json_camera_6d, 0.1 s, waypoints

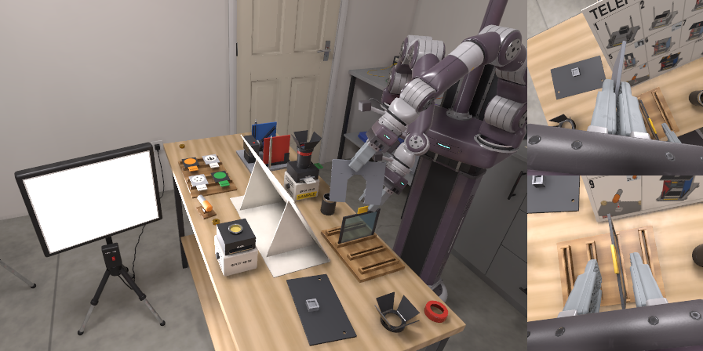R 323 84 1111, -56 79 25, -37 -50 78, 36. L 242 -29 952, -58 73 35, 16 -32 93, 7. Base. Camera 810, 4 -85 -53
{"right": {"position": [0.323, 0.084, 1.111], "rotation": [-0.742, -0.345, -0.575, -0.370, -0.504, 0.780], "gripper": 0.036}, "left": {"position": [0.242, -0.029, 0.952], "rotation": [-0.797, -0.600, -0.066, 0.164, -0.320, 0.933], "gripper": 0.007}, "base": [0.000, 0.000, 0.000]}

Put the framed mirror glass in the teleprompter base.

{"right": {"position": [0.312, 0.099, 1.116], "rotation": [-0.740, -0.344, -0.578, -0.373, -0.505, 0.778], "gripper": 0.036}, "left": {"position": [0.242, -0.029, 0.952], "rotation": [-0.798, -0.600, -0.065, 0.165, -0.320, 0.933], "gripper": 0.000}, "base": [0.000, 0.000, 0.000]}
